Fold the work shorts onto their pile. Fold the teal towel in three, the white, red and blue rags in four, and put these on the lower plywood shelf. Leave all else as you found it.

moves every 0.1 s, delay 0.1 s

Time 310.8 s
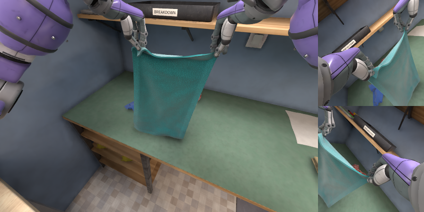C542 R547536349499598521496479598000t515541624i521556626m504555625r487550622e598538281 L488536361514598516437521426000t516455621i521442626m505442625r488449621e415540305 E510542

hold
R500500495 L500500495
R501500490 L500501490500499501500
R501500487499500500500 L501502487
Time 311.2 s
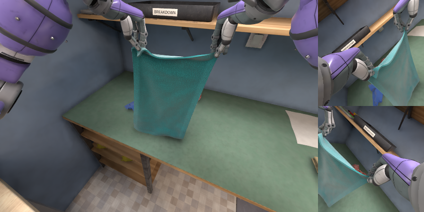C542 R547536347499598521496479598000t515541624i521556626m504555625r487550622e599539280 L488536359513598516437521425000t516455621i521442626m505442625r488449621e414540305 E510542

R501500487 L501502487499499500500
R501500486499500500500 L501501486
R501500486 L501501485499499501500
R500500484499500500500 L501502484499499501500
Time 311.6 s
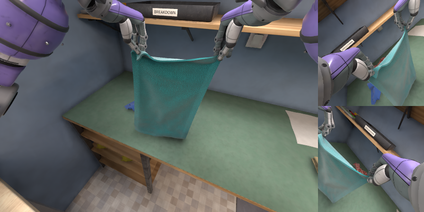C542 R547536341499598520496480598000t515541624i521556626m504555625r487550622e601539278 L488537353513598515438520424000t516455621i521442626m505442625r488449621e413540304 E510542

R501499483498500500500 L501502483499499501500
R501499482e509493492 L500502482
R501500481e512489489 L500502481499499501500
R501500480499500500500e511490490 L501502480
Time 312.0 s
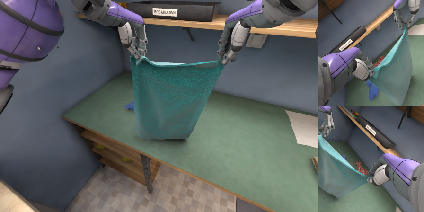C542 R547536335499598518496482598000t515541624i521556626m504555625r487550622e603538277 L488538346511598515438519423000t516455621i521442626m505442625r488449621e411541303 E510542

R501500481498500500500e510491490 L502502480498499501500
R501499481e510488489 L501502481498498501500
R501499481499500500500e508490490 L501502481
R501501482498500500500e508491490 L501504481499499501500
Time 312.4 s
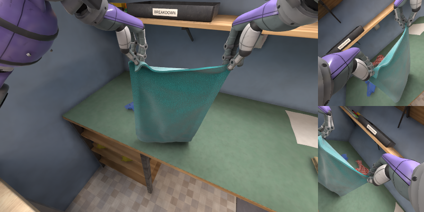C542 R548536326499599517496483598000t515541624i521556626m504555625r487550622e608533272 L488539338510599513440516422000t516455621i521442626m505442625r488449621e410540302 E510542

R501498483e508488489 L500501482
R501499484499500500500e507491491 L500502484499499500500
R501500485499500500500e505496494 L501502485499499500500
R501500486499500500500e503495494 L501501486499499501500
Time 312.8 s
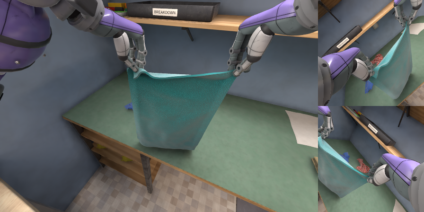C542 R548535318499599515496485599000t515541624i521556626m504555625r487550622e612529267 L489539329509599512441515421000t516455621i521442626m505442625r488449621e408539301 E510542

R501499487499500500500e505493492 L501501487499499501500
R501499488499500500500e505493492 L501502488
R501500489m500495498e503493493 L500502489499499501500
R500500494499500500500i499488496e503495495 L500500494
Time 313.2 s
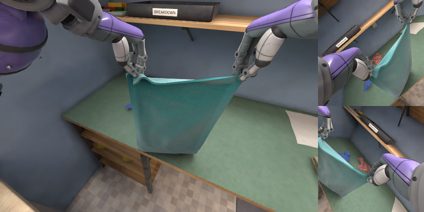C542 R548535313499599514496486599000t515541624i521556626m504555625r487550622e613527264 L489540325508599512442514420000t516455621i521442626m505442625r488449621e408539301 E510542

hold
Rr500499500 L500501500
R500500500
hold
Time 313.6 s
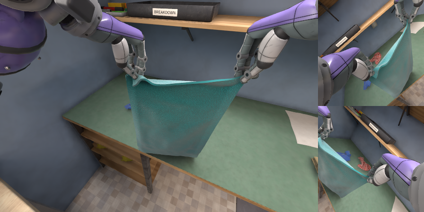C542 R548535312499599514496486599000t515541624i520555626m504554625r487549622e614526263 L489540324508599511442513420000t516455621i521442626m505442625r488449621e408538301 E510542

hold
hold
B500499499
B500496496
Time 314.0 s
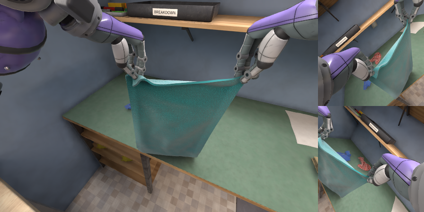C542 R548535312499599514496486599000t515541624i520555626m504554625r487549622e614526263 L489540324508599511442514420000t516455621i521442626m505442625r488449621e409538301 E510542

B501490492
B501483487
L503500500500500500500 B502477482
B502473478
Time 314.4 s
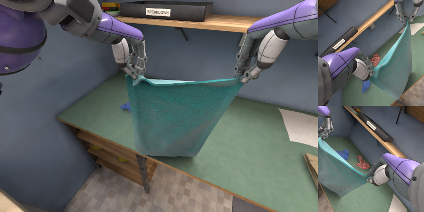C542 R548535312499599514496486599000t515541624i520555626m504555625r487549622e613526264 L489541324508599511442514420000t516455621i521442626m505442625r488449621e407538300 E510542

B502469474
B502467472
B502465471
B502464470
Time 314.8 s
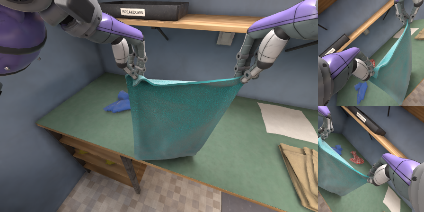C542 R548535312499599514496486599000t515541624i520555626m504555625r487549622e612526265 L489541324508599511442514420000t516455621i521442626m505442625r488449621e406539300 E510542

B502464471
B502465471
B502468474
B502472477
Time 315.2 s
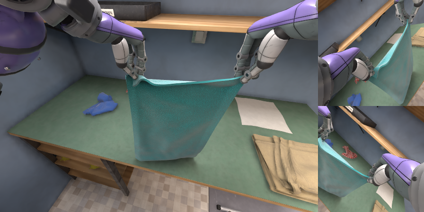C542 R548535312499599514496486599000t514541624i520555626m504555625r487549622e614526263 L489541324508599511442514420000t516455621i521442626m505442625r488449621e408539301 E510542

B502477481
B501483485
B501488489
B500494495
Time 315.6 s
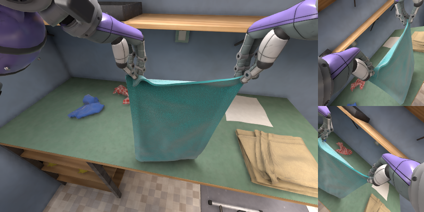C542 R548535312499599514496486599000t514541624i520555626m504555625r487549622e614526263 L489541324508599511442514420000t516455621i521442626m505442625r488449621e408539301 E510542

hold
hold
hold
hold
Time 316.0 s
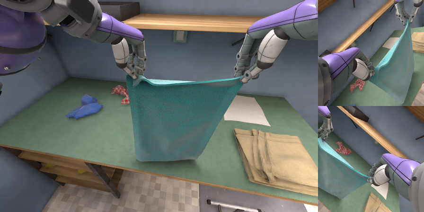C542 R548535312499599514496486599000t514541624i520555626m504555625r487549622e614526263 L489541324508599511442514420000t516455621i521442626m505442625r488449621e409539301 E510542

hold
hold
hold
hold
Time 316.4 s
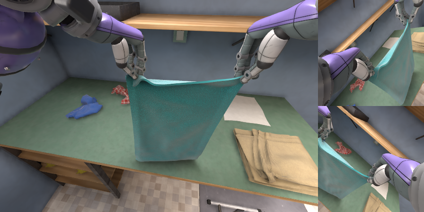C542 R548535312499599514496486599000t514541624i520555626m504555625r487549622e614526263 L489541324508599511442514420000t516455621i521442626m505442625r488449621e408539301 E510542

hold
hold
E495505
E480520
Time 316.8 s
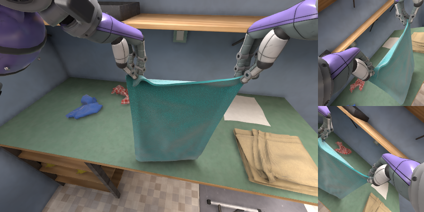C542 R548535312499599514496486599000t514541624i520555626m504555625r487549622e614526263 L489541324508599511442514420000t516455621i521442626m505442625r488449621e408539301 E510542

E463537
E458542
E468532
hold
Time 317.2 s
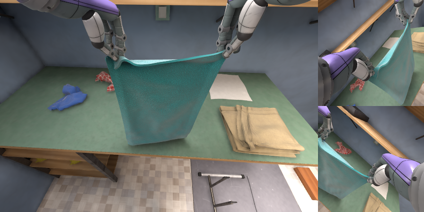C550 R537533319497599513483486598000t514541624i520555626m504555625r487549622e609524279 L476538322506599512454514412000t516455621i521442626m505442625r488449621e400536289 E502550

hold
hold
hold
hold
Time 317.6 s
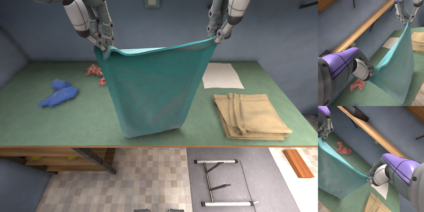C552 R533532321497599513479486597000t514541624i520555626m504555625r487549622e607523284 L473537321506599512457514411000t516455621i521442626m505442625r488449621e398535285 E500552

hold
hold
R500505502 L500505503
R500510505 L500510505
R500512507 L500513507
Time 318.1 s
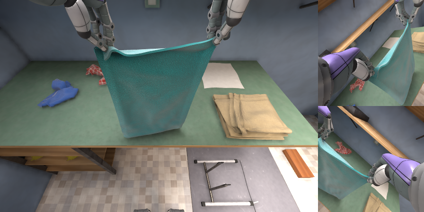C552 R533534321497599513479486597000t514541624i520555626m504555625r487549622e607524284 L473539322506599512457514411000t516455621i521442626m505442625r488449621e398536285 E500552

R500512508 L500512507500501500500
R500512508500501500500 L500511508
R501511509 L500511509
R500511510499500500500 L500511511
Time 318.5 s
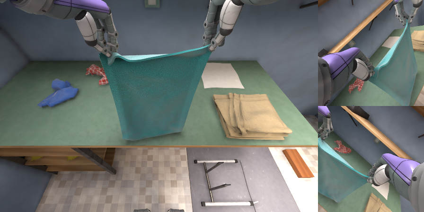C552 R533539325497599513479486597000t514541624i520555626m504555625r487549622e607527284 L473544325506599512457513411000t516455621i521442626m505442625r488449621e397539284 E500552

R500510511 L500511511499500501500
R500510512499500499500 L501511512
R500511513 L501511513499500501500
R500512513499500500500 L500511513
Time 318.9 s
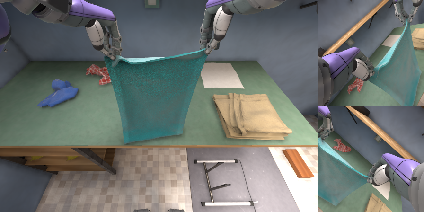C552 R533544330498599512479488597000t514541624i520555626m504555625r487549622e607530285 L473549331505599511457512411000t516455621i521442626m505442625r488449621e398543284 E500552

R500512513498500500500 L500512513498500500500
R500512514 L500512514
R500512515499500500500 L500512515499500501500
R501513515 L500513515
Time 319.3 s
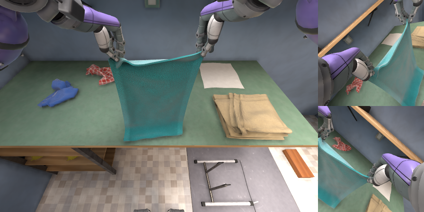C552 R533549335498600509479490597000t514541624i520555626m504555625r487549622e606533285 L473554336505600509457510410000t516455621i521442626m505442625r488449621e399545285 E500552

R501513515499500499500 L500513515
R500514515 L500513515499500500500
R499514517499500500500 L500514517
R500514517 L500515517499500501500
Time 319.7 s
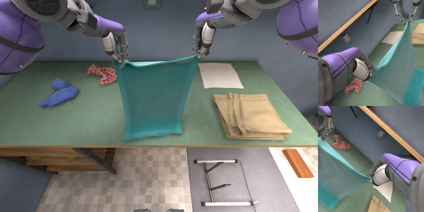C552 R534554342499600508479492597000t514541624i520555626m504555625r487549622e605536287 L473559343504600507456508410000t516455621i521442626m505442625r488449621e401547286 E500552

R501515517499500500500 L501515517499500501500
R501515517 L500514517
R500515518499500500500e495503504 L500515518499500501500
R500515517 L500515517
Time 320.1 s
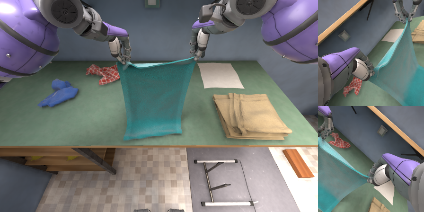C552 R534562350499600506479494598000t514541624i520555626m504555625r487549622e602539289 L473567351503600505456506410000t516455621i521442626m505442625r488449621e405550288 E500552

R500515518499500499500 L500516518499500500500
R500516517499500499500 L500516518499500500500
R500515518499500500500 L500515518499500501500
R500515518499500500500 L500515517
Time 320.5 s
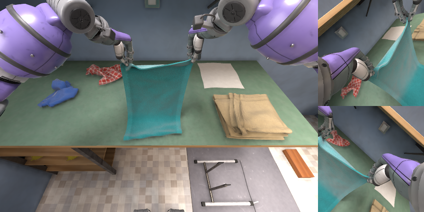C552 R534568358499600504479496598000t514541624i520555626m504555625r487549622e599541291 L474573359502600503456504410000t516455621i521442626m505442625r488449621e408553290 E500552

R500516517 L501515517499499501500
R500515517499500500500 L500515517
R500515517499500500500 L500515517499500500500
R500515516499501499500 L500515516
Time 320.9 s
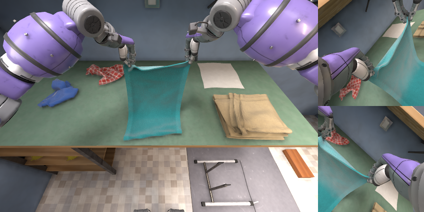C552 R534575365499600502479498598000t514541624i520555626m504555625r487549622e596544293 L474580366501600502457502410000t516455621i521442626m505442625r488449621e412555293 E500552

R500514515499500499500 L500515516499500501500
R500514516499500500500 L500514516
R500514516 L500513515
R501513515499500500500 L500513515499500501500
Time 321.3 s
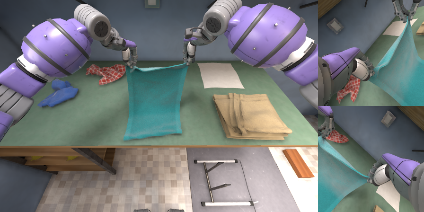C552 R534581372500600500479500598000t514541624i520555626m504555625r487549622e591546295 L474586373500600500456501410000t516455621i521442626m505442625r488449621e417556295 E500552

R500513514 L500513515
R500512514499500500500 L501512514e510498506
R500512513 L500512513499500500500
R500511513499500499500 L500511513
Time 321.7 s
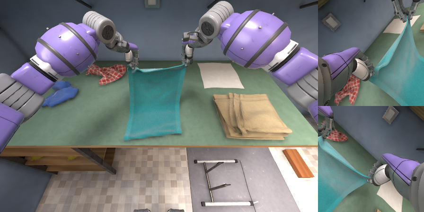C552 R534586378500600498479502598000t514541624i520555626m504555625r487549622e587548298 L474592379500600499456499410000t516455621i521442626m505442625r488449621e421556298 E500552

R500512513 L500512513499500501500
R500510512 L500510512
R501510511499500500500 L500509512
R501510511 L500510511499500500500
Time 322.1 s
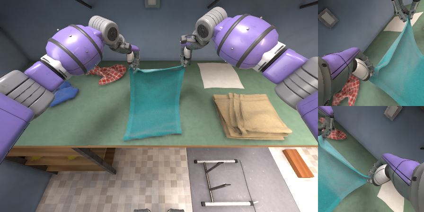C552 R534591383501600496479504598000t514541624i520555626m504555625r487549622e582549300 L474596384499600497456497410000t516455621i521442626m505442625r488449621e427556300 E500552

R500509512 L500510511
R500510511 L500510511
R500510511499500499500 L500510511500500501500
R500509511 L500509511
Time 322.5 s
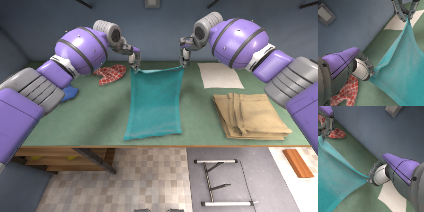C552 R534595387501600496479504598000t514541624i520555626m504555625r487549622e578550301 L474600388499600496456496410000t516455621i521442626m505442625r488449621e431556302 E500552

R500507510 L501508510499500501500
R500505505 L500505506
hold
R500500500
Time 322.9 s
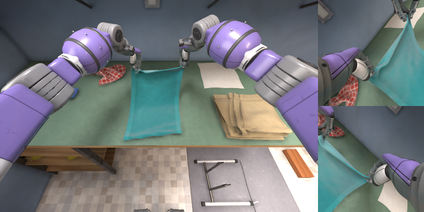C552 R534598390501600495479505598000t514541624i520555626m504555625r487549622e573550303 L474603392498600495456495410000t516455621i521442626m505442625r488449621e437555304 E500552

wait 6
R500500500
hold
hold
R500505501 L500503501
R500510502 L500507503501500499500
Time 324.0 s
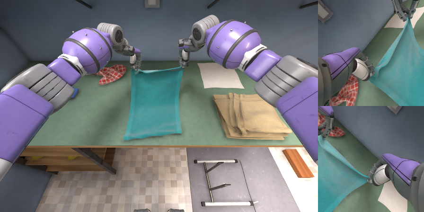C552 R534598391501600495479505598000t514541624i520555626m504555625r487549622e573550303 L474603392498600495456495410000t516455621i521442626m505442625r488449621e437555304 E500552

R500515503501500501500 L500510504502500499500
R500516504502501501500 L500511504
R500517504502501501500e498505499 L500511504502500499500
R500516504502500500500 L500511504502500499500
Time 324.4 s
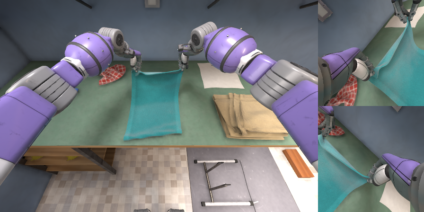C552 R534603392500600496479504598000t514541624i520555626m504555625r487549622e572553302 L474607393499600497456497410000t516455621i521442626m505442625r488449621e438556303 E500552

R500514503502500500500 L500511503502499500500
R500513503502500500500 L500509503502499500500
hold
hold
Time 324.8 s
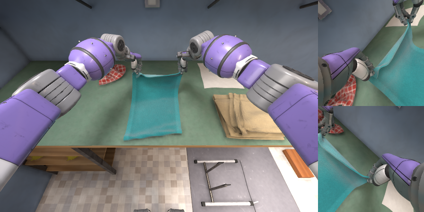C552 R534609393500600499480501598000t514541624i520555626m504555625r487549622e571555302 L474611394499600500457500410000t516455621i521442626m505442625r488449621e440558303 E500552

R500500500
L500500500
hold
hold
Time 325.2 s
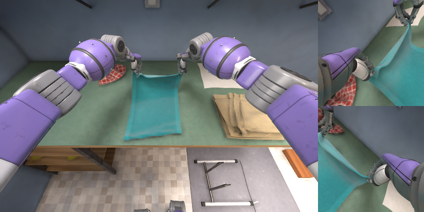C552 R534610394500600500479500598000t514541624i520555626m504555625r487549622e570555302 L474611395500600500457500410000t516455621i521442626m505442625r488449621e440558303 E500552

hold
B501500500
B510500500
B525500500
B541500500
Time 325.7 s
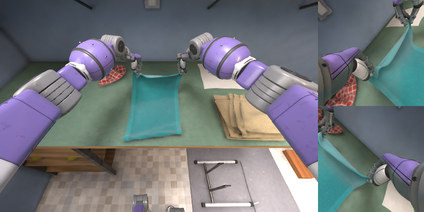C552 R534609394500600500479500598000t514541624i520555626m504555625r487549622e570555303 L474611395500600501457501410000t516455621i521442626m505442625r488449621e440558303 E500552

B551499500
B554499500
B551499500
B540500500
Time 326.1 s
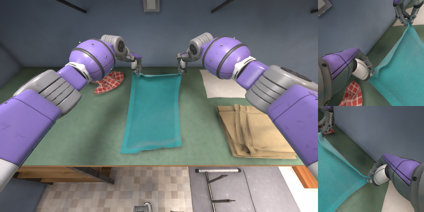C552 R534611393500600499480501598000t514541624i520555626m504555625r487549622e570555301 L474612394500600500457500410000t516455621i521442626m505442625r488449621e440558302 E500552

B526500500
hold
hold
hold
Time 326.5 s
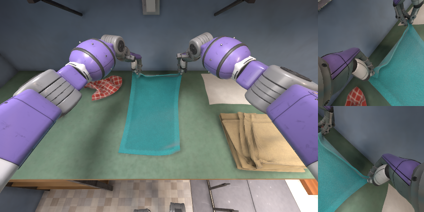C552 R534610393500600499479501598000t514541624i520555626m504555625r487549622e570555302 L474612394500600500457500410000t516455621i521442626m505442625r488449621e440558303 E500552

hold
hold
hold
hold
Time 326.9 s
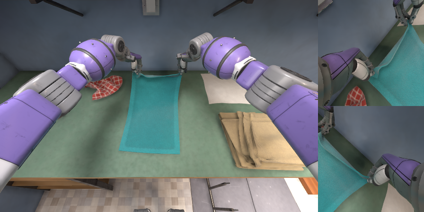C552 R534610393500600500479501598000t514541624i520555626m504555625r487549622e570555302 L474612394500600500457500410000t516455621i521442626m505442625r488449621e440558303 E500552

hold
hold
hold
hold
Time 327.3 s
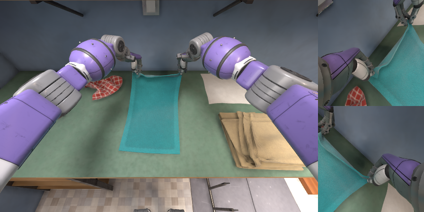C552 R534610394500600500479500598000t514541624i520555626m504555625r487549622e570555302 L474611395500600500457500410000t516455621i521442626m505442625r488449621e440558303 E500552

hold
R499500494 L499500495
R498500489501500500500 L498500491501500499500
R498500487 L498500489
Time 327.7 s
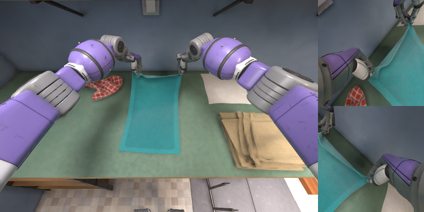C552 R534610392500600500480500598000t514541624i520555626m504555625r487549622e571555302 L474611393500600500457500410000t516455621i521442626m505442625r488449621e439559303 E500552

R499500486502500501500 L498500488501500500500
R499501486 L498500488501501500500
R498501485501500500500 L498501487501501499500
R497501485501500500500 L498500487502500499500
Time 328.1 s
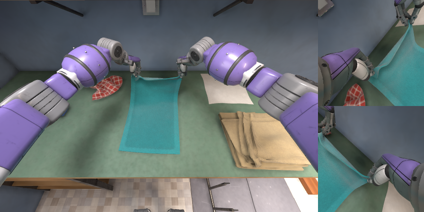C552 R533610386499600502480497598000t514541624i520555626m504555625r487549622e578557299 L473611388500600502456502410000t516455621i521442626m505442625r488449621e431562299 E500552

R498502484502500500500 L497501486501500499500
R498501484 L497500487501500499500
R498501484501499501500t503517493 L498500486501500499500
R498503483502499501500 L498502485502500499500
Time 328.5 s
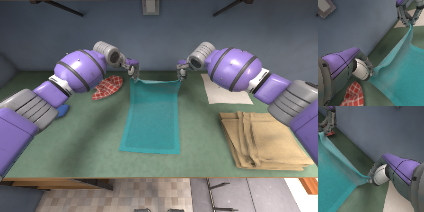C552 R532611379499600505479495598000t514541624i520555626m504555625r487549622e585560294 L472611382502600505457505410000t516455621i521442626m505442625r488449621e423566294 E500552

R498504482502500501500 L497504484502500499500
R498506481502500501500 L498505484502500498500
R498507482502500501500e512504490 L498507484502501498500
R498510481502500500500e511505490 L498510483502501499500
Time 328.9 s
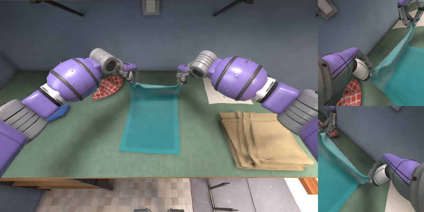C552 R531613372498600508479491597000t514541624i520555626m504555625r487549622e590562291 L471613376504600508457509410000t516455621i521442626m505442625r488449621e418569289 E500552

R499511481503500500500e510507489 L497511483502500499500
R498512481502500501500 L498511483502500499500
R498512481502500501500 L497511483503500499500
R498513481502500501500 L497513484502500499500
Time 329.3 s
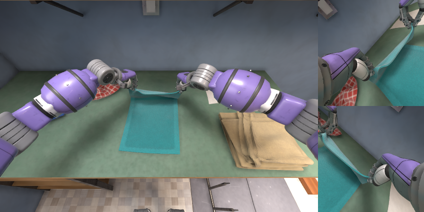C552 R530618363497599513479487597000t514541624i520555626m504555625r487549622e594566285 L470618368505599512456513411000t516455621i521442626m505442625r488449621e411573282 E500552

R498513482502500500500 L497513485502500499500
R497512484502500500500 L498512486502500499500
R497513484502500500500 L498513486502500499500
R498515484502500501500 L497514487502500499500
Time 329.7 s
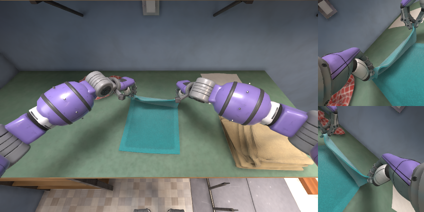C552 R529623357497599515480484597000t514541624i520555626m504555625r487549622e596570281 L469623363507599515457516411000t516455621i521442626m505442625r488449621e408575277 E500552

R499515485502500501500 L497514488502500499500e493504489
R498514486502500500500 L498514488502500499500
R498513487502500500500 L498514488502500499500
R498513487502500501500 L498512489
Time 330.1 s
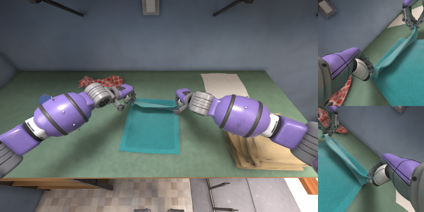C552 R528629350496598519480481596000t514541624i520555626m504555625r487549622e598575276 L468629357509598518457520412000t516455621i521442626m505442625r488449621e405578270 E500552

R499513487502500501500 L498512489501500499500
R500512488502500500500e502505492 L499512490502500499500
R500511488 L499512490
R499510489501500500500 L499510490502500499500
